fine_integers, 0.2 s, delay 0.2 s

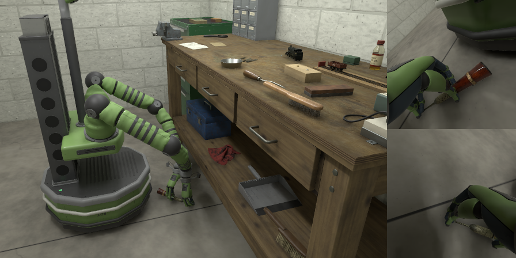R 540 -199 17, 36 14 -92, -63 -69 -36, 0, tips 15 36 146, 23 47 144, 6 45 143. L 434 -109 28, 1 1 -100, 65 76 2, 23, tips 15 -23 147, 23 -61 144, 6 -61 144. Camera 90 -1688 1230, 27 87 -41, 95 -30 -1
54034,-19859,1698,-26220,10722,-4171,0,1478,3566,14582,2278,4675,14375,606,4515,14290,43395,-10856,2760,10879,29456,250,2324,1504,-2325,14708,2298,-6149,14372,560,-6149,14422

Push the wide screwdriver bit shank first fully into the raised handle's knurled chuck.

54033,-22111,3414,-26219,10721,-4180,7,1478,3172,14582,2278,5075,14375,612,5187,14345,43512,-10927,2815,10902,29448,244,815,1734,-4645,14644,2085,-4491,13697,544,-5223,14014
